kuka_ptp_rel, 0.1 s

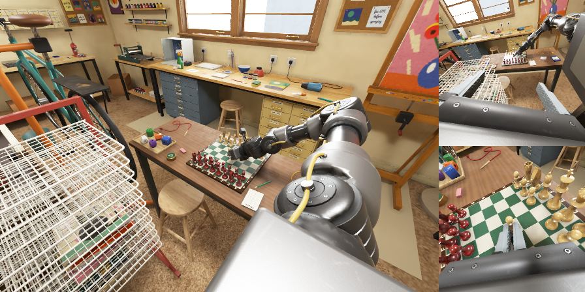R joints 58 92 -97 99 -2 -21 -78, 478 -683 34, 73 -24 -64, -31 -95 0, 7. L joints 81 54 -35 143 -51 15 -85, 369 102 417, 15 -93 -33, -92 -1 -39, 110. Torso joints 673. Camera 102 -71 604, 48 -65 -59, -81 -59 0

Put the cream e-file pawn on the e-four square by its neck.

R: GRIP(32.4)
